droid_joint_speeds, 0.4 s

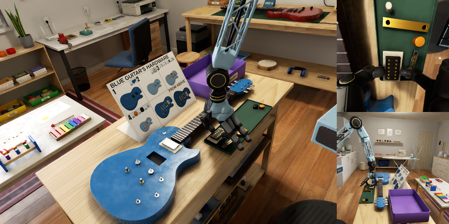R joints -20 40 10 124 -20 18 -141, 511 256 31, -2 0 -100, -99 -15 2, 35, tips 0 -30 158, 30 123 158, 0 28 160, -30 125 157. Torso joints 564. Camera -12 812 698, 70 -43 -57, -59 -80 -12

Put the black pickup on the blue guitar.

[0.00, 0.01, 0.00, 0.00, 0.00, 0.00, 0.00, 0.83, 0.000, 0.013, 0.000, 0.000, 0.000, 0.000, 0.000, -0.013, 0.000, 0.000, 0.000, 0.000, 0.000]
